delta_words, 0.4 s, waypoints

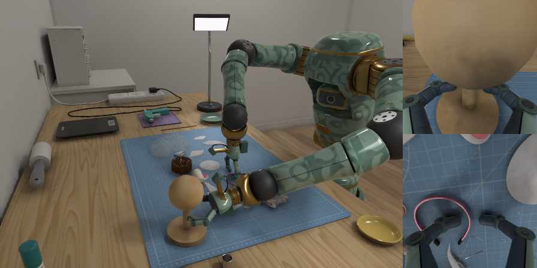R 86 410 674, 0 100 0, -28 0 96, 17, tips 0 -14 84, 0 14 84. L -34 359 444, -94 21 -28, -29 0 96, 25, tips 0 18 85, 0 -18 84. Camera 1160, 0 39 92, 100 0 0

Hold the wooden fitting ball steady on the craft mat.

R away 1 tipaway 0 close 8t500505500i500496500 L right 0 close 9t500495500i500505500
